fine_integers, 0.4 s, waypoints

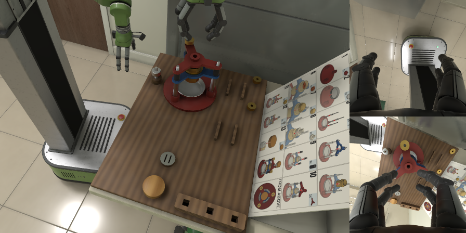R 503 -159 1112, 0 0 -100, 98 18 0, 40, tips 18 -28 146, 18 28 147, -18 26 146, -18 -26 146. L 207 162 696, 0 0 -100, 0 -100 0, 126, tips 18 74 147, 18 -74 147, -18 -74 147, -18 74 147. Base. Camera 483 -732 1526, -2 58 -81, 99 11 6
50346,-15864,111184,-20148,-24085,1,4028,1843,-2841,14631,1842,2787,14662,-1842,2629,14607,-1842,-2622,14595,20724,16153,69598,31405,-3,-24,12610,1842,7400,14657,1842,-7405,14655,-1842,-7405,14655,-1842,7408,14654,0,0,0

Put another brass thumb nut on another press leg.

54469,-25455,108184,-13466,-28364,6,4090,1854,-2836,14629,1842,2876,14654,-1842,2755,14603,-1842,-2738,14636,20805,16121,69565,31412,1,-15,12610,1842,7402,14656,1842,-7409,14653,-1842,-7409,14653,-1842,7410,14652,-24,-26,-3
